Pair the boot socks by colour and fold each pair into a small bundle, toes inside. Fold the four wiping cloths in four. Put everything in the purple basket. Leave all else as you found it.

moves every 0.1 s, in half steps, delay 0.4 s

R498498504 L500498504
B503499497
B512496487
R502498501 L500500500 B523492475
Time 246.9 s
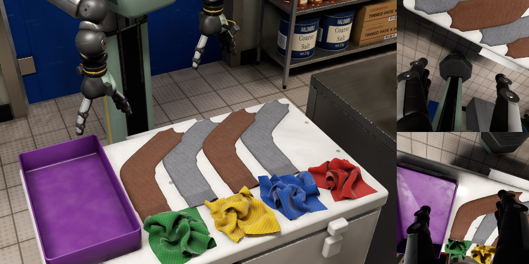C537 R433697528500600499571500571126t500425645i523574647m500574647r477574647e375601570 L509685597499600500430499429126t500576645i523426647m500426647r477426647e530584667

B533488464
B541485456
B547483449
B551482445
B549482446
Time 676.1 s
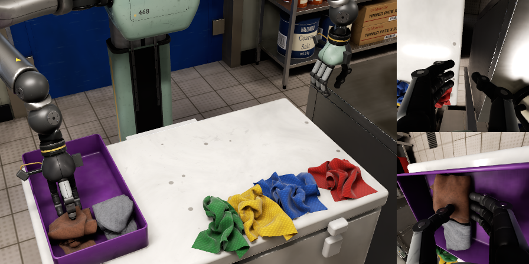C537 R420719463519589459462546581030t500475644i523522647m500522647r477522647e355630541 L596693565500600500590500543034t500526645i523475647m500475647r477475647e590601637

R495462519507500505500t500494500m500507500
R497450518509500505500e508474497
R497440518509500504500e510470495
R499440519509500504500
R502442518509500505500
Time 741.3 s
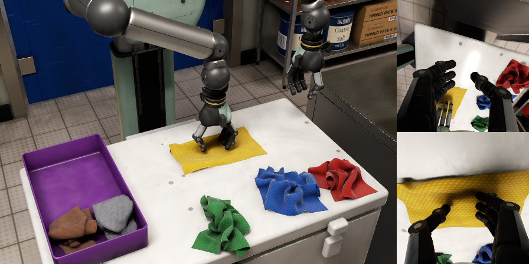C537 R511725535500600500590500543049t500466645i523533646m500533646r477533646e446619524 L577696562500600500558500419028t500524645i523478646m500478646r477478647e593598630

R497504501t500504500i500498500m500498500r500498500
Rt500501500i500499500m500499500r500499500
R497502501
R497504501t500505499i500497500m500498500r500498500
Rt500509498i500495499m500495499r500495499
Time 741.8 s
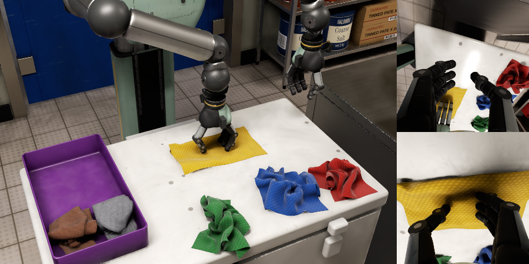C537 R511726535500600500590500543049t500466645i523533646m500533646r477533646e446619523 L577696562500600500558500419028t500524645i523478646m500478646r477478647e593598630

Rt500511497i500494499m500494499r500494499
Rt500510498i500495499m500494499r500494499
Rt500507499i500495500m500495500r500495500
R496502500t500505500i500496500m500496500r500495500
R496504500t500502500
Rt500500501m500498501r500498501
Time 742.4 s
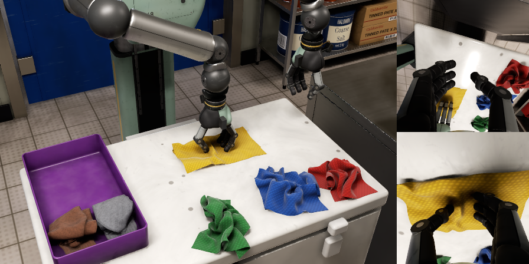C537 R511727535501600500590499543035t500475643i523527646m500528645r477528645e446620523 L577696562500600500558500419028t500524645i523478646m500478646r477478647e593598630

Rt500498502i500499501
Rm500500501r500500501
R496504500t500498501
Rt500496501i500501501m500501501r500501501
R496504500t500495501i500502500m500502500r500502500
Rt500494501r500502500
Rt500495501i500502500m500502500r500503500
Rt500495501m500502501r500503501
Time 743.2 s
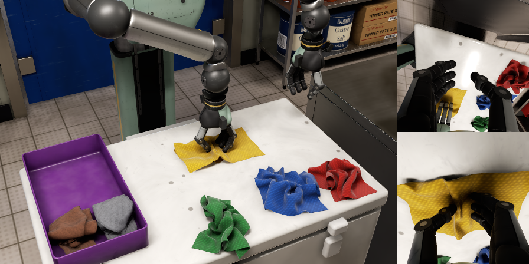C537 R511727535501600500590499543026t500479644i523523646m500523646r477523646e446620523 L577696562500600500558500419028t500524645i523478646m500478646r477478647e593598630

Rt500498501r500502501
Rt500503499i500499500m500499500r500499500
R497502501t500508499i500497500m500497500r500497500
Rt500510497i500495499m500496499r500496499
Rm500496499r500496499
R495504502t500507498i500495499m500496499r500495499
Rm500497500
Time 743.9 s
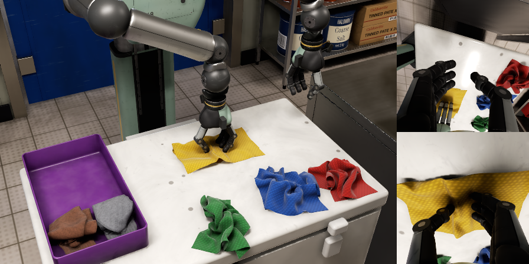C537 R511727535500600500590500543031t500475644i523524646m500524646r477524646e446620523 L577696562500600500558500419028t500524645i523478646m500478646r477478647e593598630

Rt500503500
Rt500500501i500499501r500499501
Rt500498502i500500501m500500501r500500501
R496504500t500497502
hold
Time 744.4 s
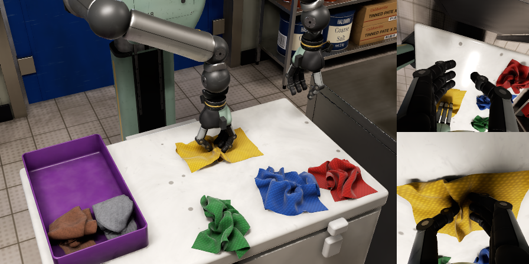C537 R511727535501600500590499543015t500486642i523518645m500519645r477518645e446620523 L577696562500600500558500419028t500524645i523478646m500478646r477478647e593598630

Rt500498501i500501501r500501501
Rt500496501m500501501
R496504500t500496502i500500501m500499501r500500501
Rt500500501m500501501r500501501
Rt500505499i500498500m500499500r500499500
R496504500t500509497i500496499m500496499r500497499
Rr500496499
Rt500506498i500496499m500496499
Rt500504499r500497500
Ri500497500m500497500
Rt500503500r500498500
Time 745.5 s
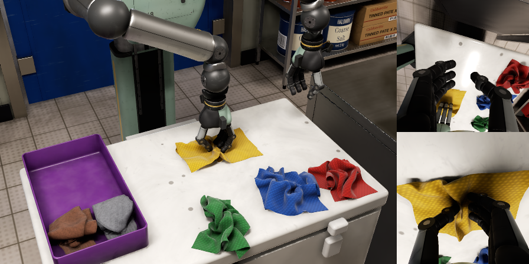C537 R511727535501600500590499543013t500486643i523517646m500517646r477518646e446620523 L577696562500600500558500419028t500524645i523478646m500478646r477478647e593598630

R497504501i500498500r500498500
Ri500498500m500497500r500498500
Rt500504499i500498500r500497500
Ri500498500m500497500
hold
R496502500i500498500m500496500r500498500
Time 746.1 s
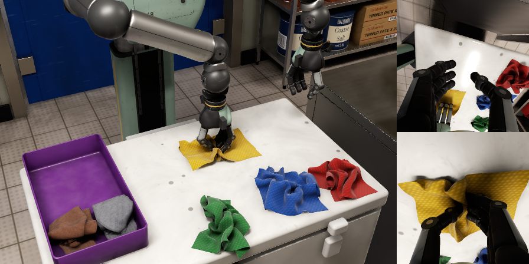C537 R511727535501600500590499543004t500492642i523512645m500513645r477513645e446620523 L577696562500600500558500419028t500524645i523478646m500478646r477478647e593598630

Rt500504499r500498500
R496504500i500498499m500496499
Rt500505499i500497499m500496499r500498500
Rt500505498m500495499
hold
Rt500505498r500498499
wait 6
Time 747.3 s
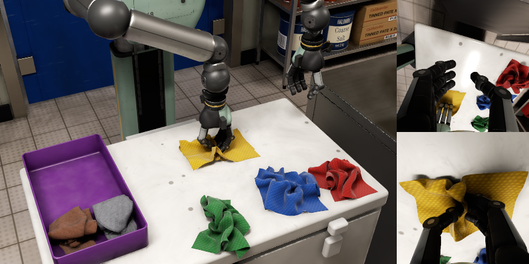C537 R511727535501600500590499543002t500494642i523509645m500513646r477510645e446620523 L577696562500600500558500419028t500524645i523478646m500478646r477478647e593598630

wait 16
R497496501
R496492500
R497488503500502500500r500498500
R497482503i500498499m500494498
R497476501
R497474501499500502500t500505498i500498500
R497470501
R498464499
R498458499r500499500
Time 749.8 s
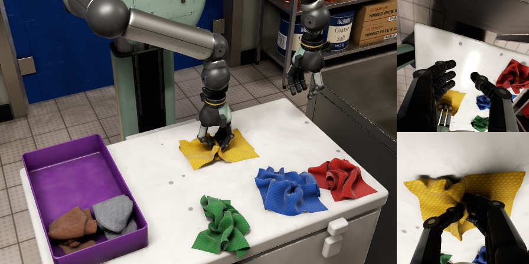C537 R511724535500600500590500543001t500494642i523509645m500513646r477508645e445619523 L577696562500600500558500419028t500524645i523478646m500478646r477478647e593598630

R497454501i500498499
R497452501
R497450501m500493498
R497452501e495468509
R497452501
